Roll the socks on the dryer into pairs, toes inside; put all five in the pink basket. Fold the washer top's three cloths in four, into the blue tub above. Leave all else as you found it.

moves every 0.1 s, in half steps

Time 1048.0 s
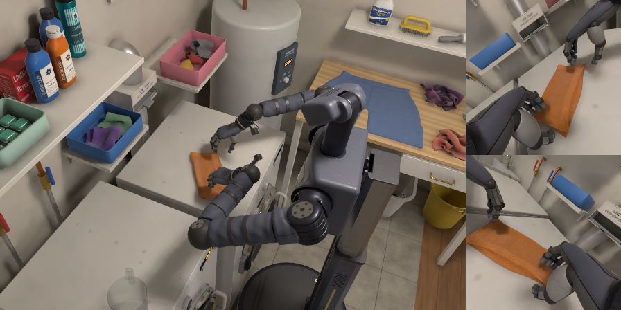C545 R508827579488599488402486483046t515516624i521577626m504577625r488578621l472579610e613773613 L508827529495598517584513448046t515484624i521422625m504422626r487422622l473420609e493781438

R500484474498522496500 L466488474502536496500e478462421
R498486470498522496500t500499500i500501500m500501500r500501500l500501500 L466492480502536496500e483462429
R498488468498524498500 L469498486502534496500e487464439
R500492470498524498500 L473502490502534496500
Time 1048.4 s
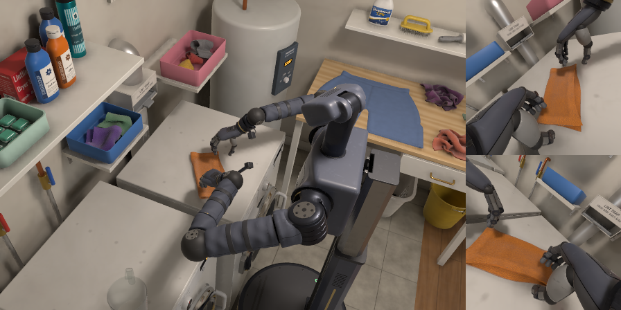C545 R508824573487599489401487501048t515516624i521578626m504578625r488579621l472580610e612778611 L501825525503598518567512427047t515484624i521422625m504422626r487422622l472419609e489773423

R502496468496522498500 L475502494502536498500
R501500466496520500500 L476502498502536498500
R501502464498520500500 L476504498502534496500
R503504460498522498500 L476506498500534496500
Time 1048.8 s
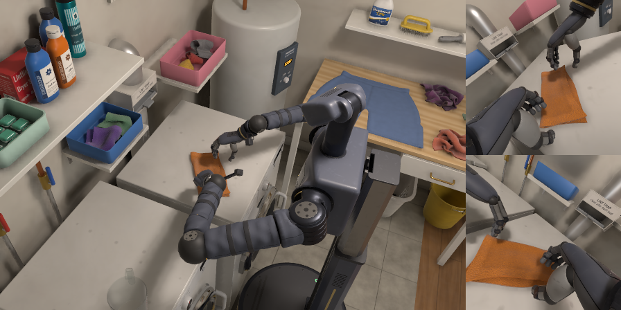C545 R508824565486598489402488518048t515515624i521578626m504578625r488579621l472580610e609787608 L496826524510598517545511411047t515484624i521422625m504422626r487422622l472419609e488765417

R505506456498524498500 L478506498500536498500e488444505
R505506454498524500500 L480504499502536498500e487432519
R505504454496524500500e473550462 L480504501502532498500e490436525
R505504454496522500500 L480504499500528498500e494454527
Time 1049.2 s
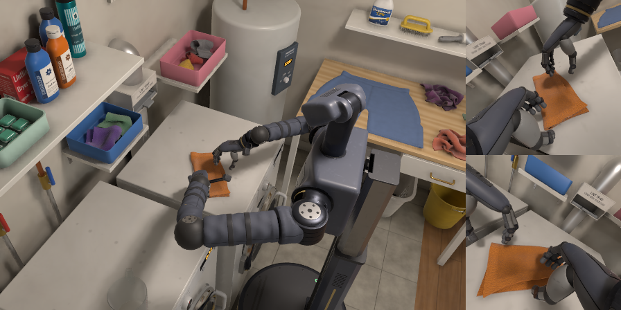C545 R509825555484598489408489536048t515515624i521578626m504578625r488579621l472580610e604799600 L492828524515598514521511403047t515484624i521422625m504422626r487422622l472419609e486752420

R504506450498524500500 L480504499500528500500e499496510
R506510439498530500500 L480504501500528500500
R505508433498530502500 L484504499500526498500
R507508435498528502500 L492504499500520498500
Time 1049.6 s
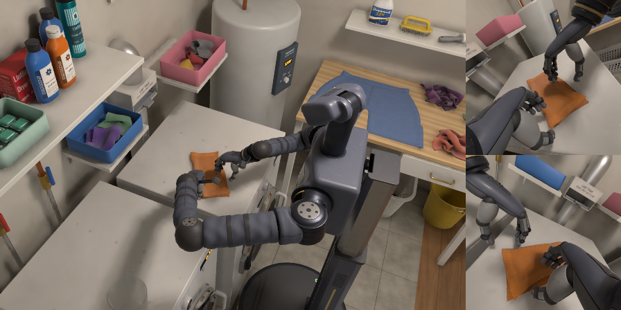C545 R510827542480598491418489556048t515515624i521578626m504578625r488579621l472580610e597812586 L487828524519598511502511401047t515484624i521422625m504422626r487422622l472419609e486756421

R508508441498526500500 L496502500500512500500
R506508449498524500500 L500500502500504500500
R505506460498520500500
R504504468498514500500
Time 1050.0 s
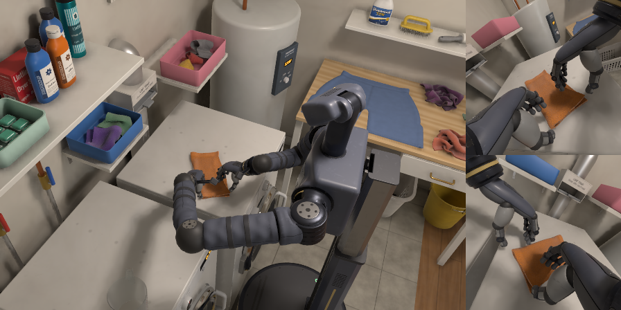C545 R512828531478597492429489569048t515515624i521578626m504578625r488579621l472580610e591821570 L487829524519598510499511401047t515484624i521422625m504422626r487422622l472419609e486759421

R503504480500508500500e489508481
R501502492500504500500
hold
hold
